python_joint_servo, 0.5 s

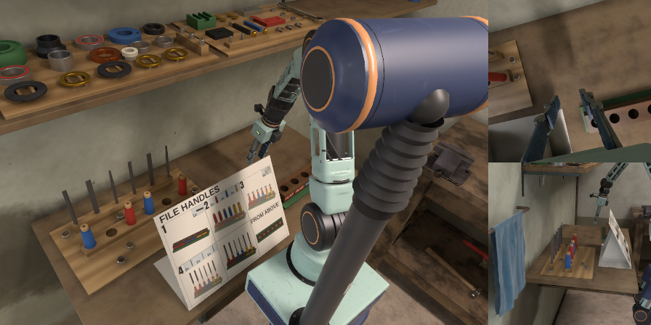R joints 19 25 -7 116 19 30 -47, 480 -176 163, 22 2 -98, 11 -99 0, 49. Torso joints 418. Base. Camera -199 480 942, 57 -50 -65, -60 -80 9
arm.servo_j([0.336, 0.435, -0.118, 2.022, 0.325, 0.520, -0.820])
arm.gripper.move(0.049)
torso.move(0.418)
base.move(0.000, 0.000, 0.000)

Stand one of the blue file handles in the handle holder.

arm.servo_j([0.024, 0.366, -0.150, 2.101, 0.231, 0.499, -0.473])
arm.gripper.move(0.048)
